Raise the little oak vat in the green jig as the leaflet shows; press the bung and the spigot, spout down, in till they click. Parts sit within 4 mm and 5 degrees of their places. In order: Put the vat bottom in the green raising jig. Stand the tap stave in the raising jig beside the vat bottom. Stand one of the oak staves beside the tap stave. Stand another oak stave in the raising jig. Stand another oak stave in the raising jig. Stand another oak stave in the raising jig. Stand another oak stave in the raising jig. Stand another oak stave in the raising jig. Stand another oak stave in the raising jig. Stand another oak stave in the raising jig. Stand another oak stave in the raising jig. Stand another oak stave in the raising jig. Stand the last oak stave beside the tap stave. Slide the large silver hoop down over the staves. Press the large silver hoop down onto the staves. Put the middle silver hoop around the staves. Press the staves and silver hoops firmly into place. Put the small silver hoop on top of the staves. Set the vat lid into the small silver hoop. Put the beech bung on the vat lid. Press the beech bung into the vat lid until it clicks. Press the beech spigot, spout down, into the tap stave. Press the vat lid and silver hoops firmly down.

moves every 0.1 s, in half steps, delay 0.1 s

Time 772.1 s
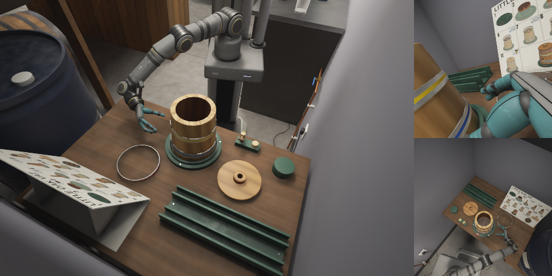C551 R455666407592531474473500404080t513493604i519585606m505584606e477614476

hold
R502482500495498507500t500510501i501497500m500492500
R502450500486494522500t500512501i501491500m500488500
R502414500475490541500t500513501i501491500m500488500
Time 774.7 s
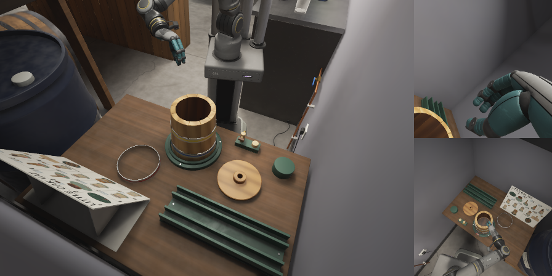C551 R481602415530580448539440431018t513524605i520554605m505555605e514552497

R508482485486500500500
R514472476476500500500
R517460468466500499500
R520450463456502499500
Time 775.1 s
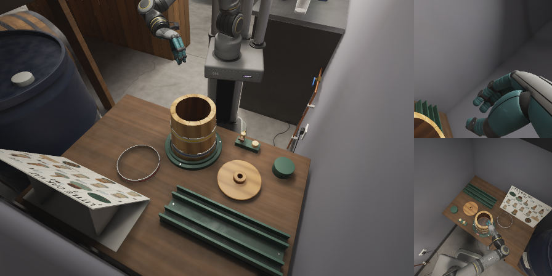C551 R482599413530576442540435435019t513524605i520554605m505555605e515552498

R518438460447506500500
R517428458439512500500
R511420459433518499500
R502412464427526501500
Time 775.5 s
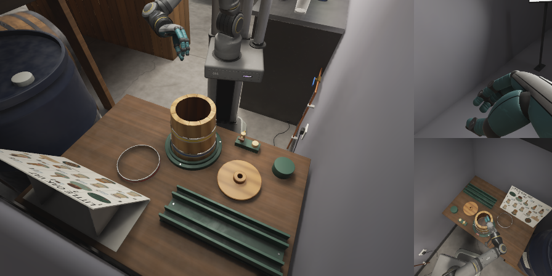C551 R485589406528557423538420454019t513524605i520554605m505555605e515552498

R491408470425536500500
R477408480423548500500
R465414492425558498500
R450424506430570497500
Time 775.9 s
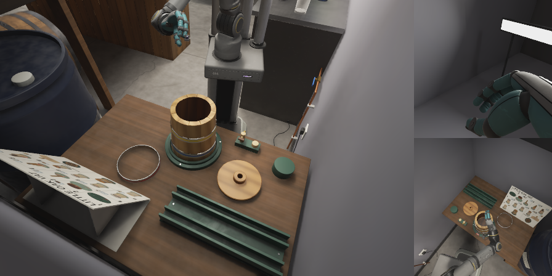C551 R483571400508514401533406489019t513524605i520554605m505555605e517551497

R438436519438582494500e519498493
R437448524447590490500
R448458524458592483500
R463470518472588473500
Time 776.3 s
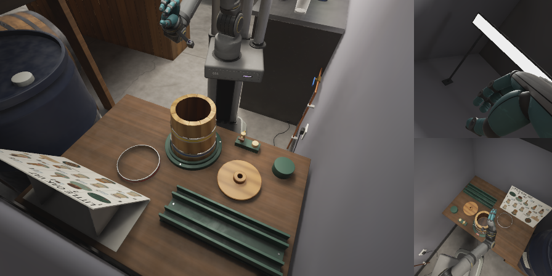C551 R474560402470483406530405508019t513524605i520554605m505555605e520551497

R482486511486580463500
R501506504497570453500
R518526501509560447500
R533548499519550442500
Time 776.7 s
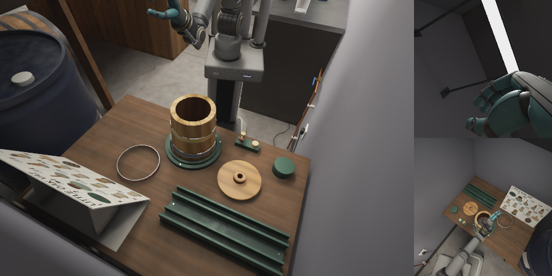C551 R468556406428482433516402508019t513524605i520554605m505555605e524550498

R547566497530540440500
R561580498536530439500
R573588498540520440500
R583592499542512442500
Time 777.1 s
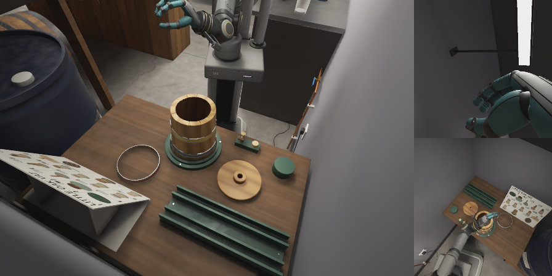C551 R476569406413522456479402492019t513524605i520554605m505555605e529549501

R591592500543502444500
R597590501539496447500
R599588502532490450500
R597584501524488453500
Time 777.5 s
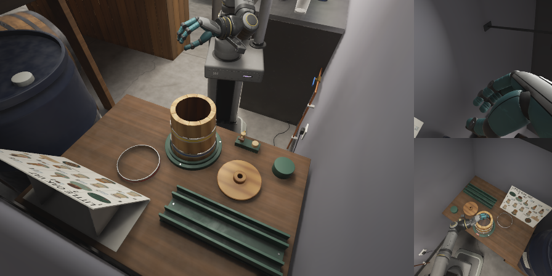C551 R489583407422553466454415474019t513524605i520554605m505555605e531549504

R591578502517488456500
R579566502512490461500
R561552502507492471500
R540534500503494480500
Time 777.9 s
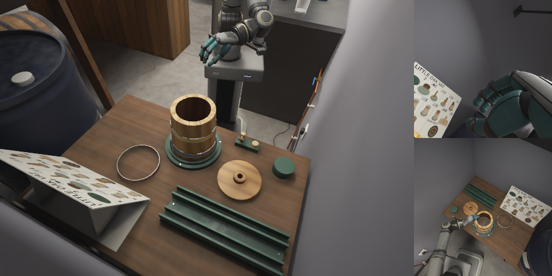C551 R505597407441574469437433461019t513524605i520554605m505555605e533549505

R520518501502498488500
hold
hold
hold
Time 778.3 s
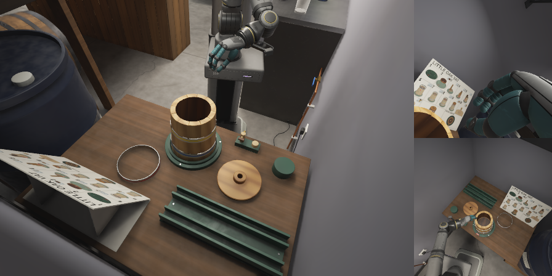C551 R511602408448580469432440459019t513524605i520554605m505555605e533549505

R498500498
hold
R502510500500500502500
R511532508494500509500
R522556516491500517500
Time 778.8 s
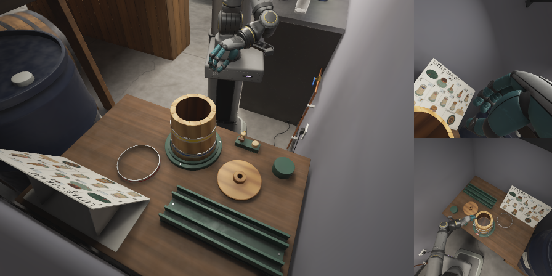C551 R511602407448580469432440459019t513524605i520554605m505555605e533549504

R531576521487498520500
R533586523486498524500
R535590524486500524500
R533592523486500524500
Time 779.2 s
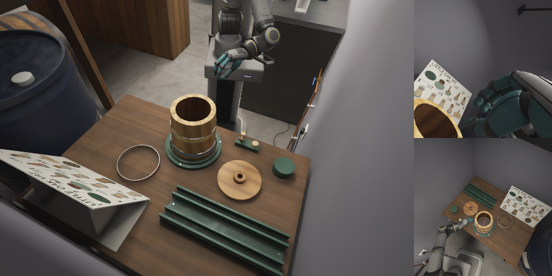C551 R515613410441572464439430463019t513524605i520554605m505555605e534550497

R531596521486500522500
R525602518487500520500
R520608513489500518500
R517608511489500517500
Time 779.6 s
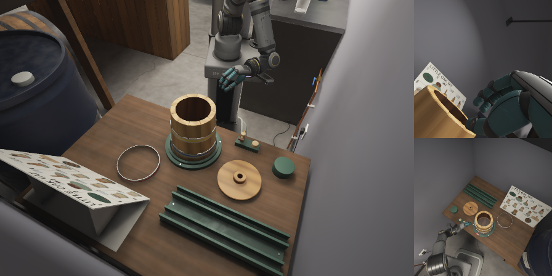C551 R521628414432560458449420469019t513524605i520554605m505555605e538557481

R513600508492500515500
R509580508494500511500e546572442
R505550505e535544471
hold
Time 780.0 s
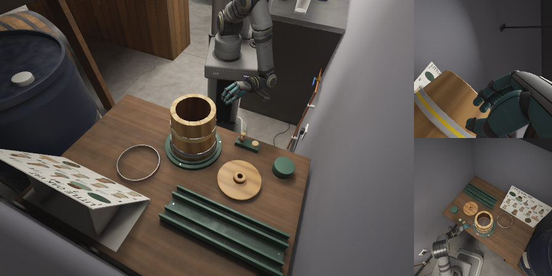C551 R523645415426551456456414473019t513524605i520554605m505555605e544571465

hold
R498500500500500500500
hold
R496500499
R485516492e509512495
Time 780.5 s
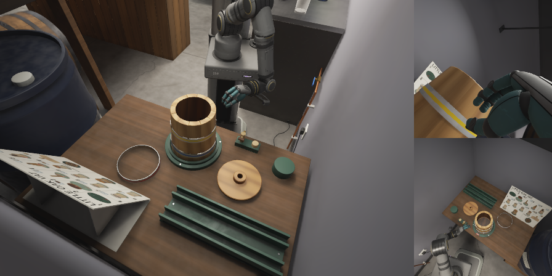C551 R524648416426550455457413474019t513524605i520554605m505555605e547574464

R468536483e515528484
R459554475
R456560473
R461556478
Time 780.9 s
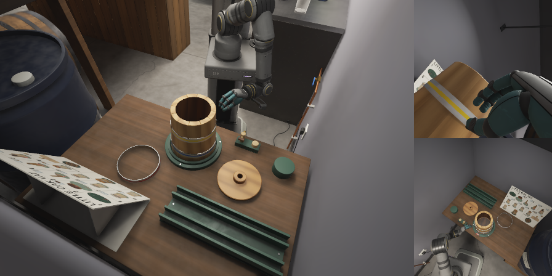C551 R520653414426550455458413474019t513524605i520554605m505555605e549578462

R470544483
R478528488
R482514489
R487502492
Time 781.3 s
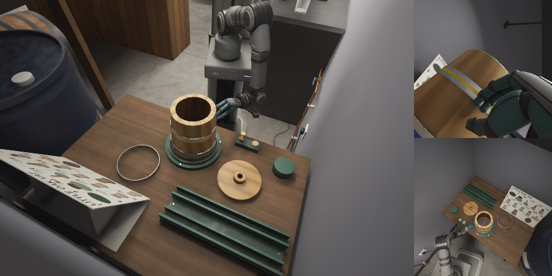C551 R515661410426550455458413474019t513524605i520554605m505555605e548585458

R491494494
R490492496
R490490496
R490490496m501504501
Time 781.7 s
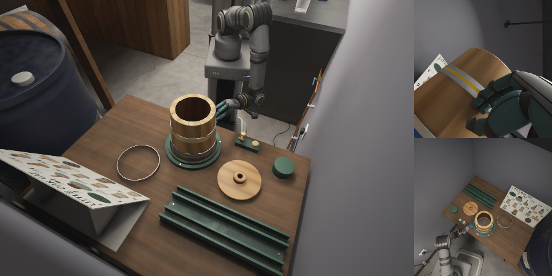C551 R513661409426550455458413474016t513524605i520553605m505552604e548585458

R492488497i500503501m501505502
R492488497m501506502
R490488496i501505501
R492490497i501505501m500507502
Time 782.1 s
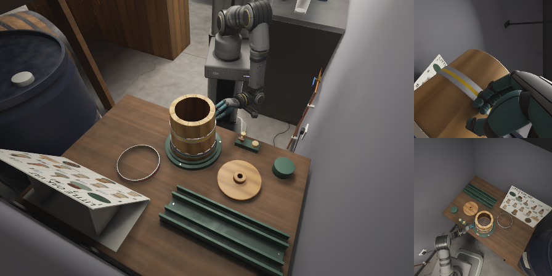C551 R513659409426550455458413474016t513524605i519552605m505551604e547583458

Ri501506501m500508502
R494494497
Ri501507502m500509503
Rm500509503
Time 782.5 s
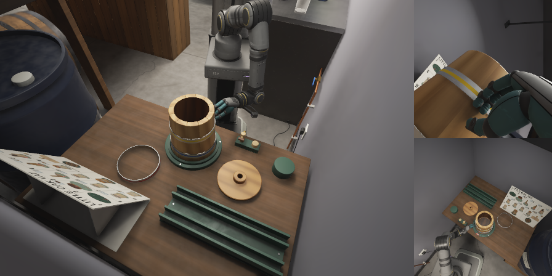C551 R513659409426550455457414473016t513524605i520552605m505552604e547582458

Ri501507502m501510503
hold
Ri501506501
Rm500509502
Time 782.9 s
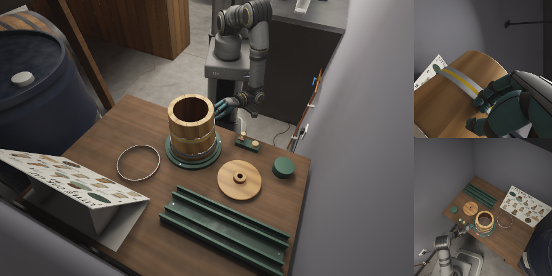C551 R513658409426550455457414473018t513524605i520554606m505554605e547582459

hold
R494498497
R496500499
R496502499
R498502500
R500502500
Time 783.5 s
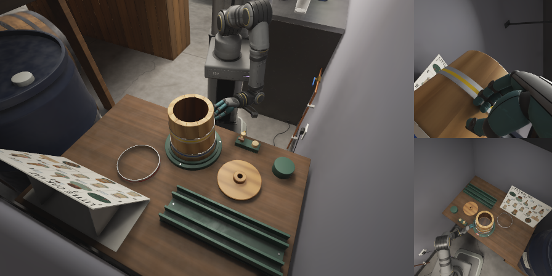C551 R513659409426550455457414473019t513524605i520555606m505555605e547583458

R502502502i501504500m501508502
R504502503
R507500505i501503500
R513492508i500501500m501506501
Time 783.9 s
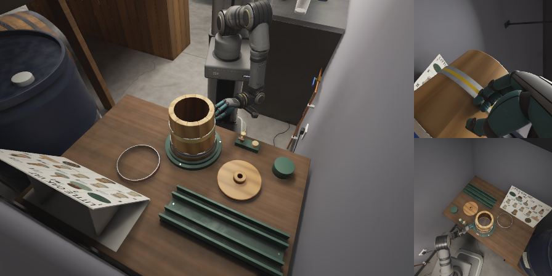C551 R514660410426550455457413474022t513524605i521558606m506557606e548584458

R518484513i500498500m500505501
R527472519i499496500m499500500
R533462521m499494499
R535454522
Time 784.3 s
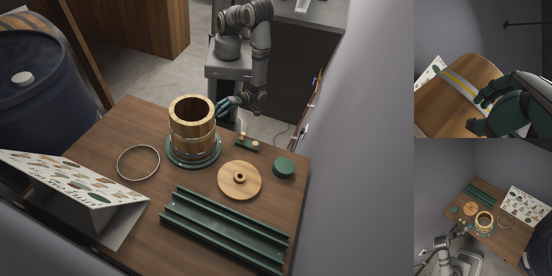C551 R516658411426550455457413474024t513524605i521557606m506562607e549582459

R535452522m500495499
R526464516
hold
hold
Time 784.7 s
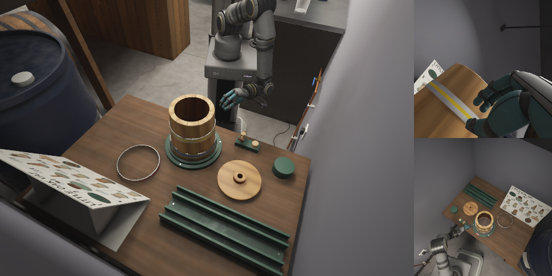C551 R522650415426550455457413474019t513524605i520555606m505555606e550576464

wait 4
R496498499
hold
hold
hold
R490496498495498507500t500498500i500502500m500502500
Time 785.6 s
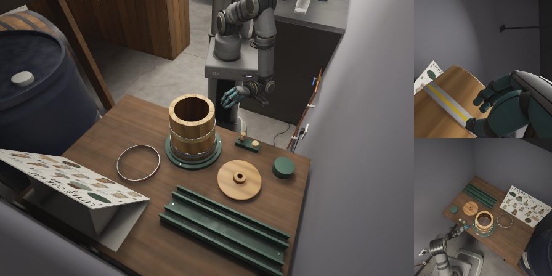C551 R523649415426550455457413474019t513524605i520555606m505555606e550575464

R483492495492496513500t500493500i500508500m500507500e513512496
R475488494489496518500t500487500i500513500m500513500e523518498
R473486494489496520500t500483500i500516500m500516500e532520501
R473486494489496520500t500482500i500517500m500518500e534522501
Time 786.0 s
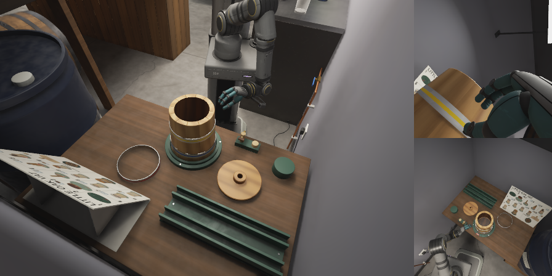C551 R519648414423541451466409478042t513512605i520567606m505567606e553577464

R475486492489496520500t500481500i500518500m500518500e533524499
R481490495492496515500t500483498i500515499m500517499e524518500
R488494496e516512501
R489500494497498508500i500505498e513514496
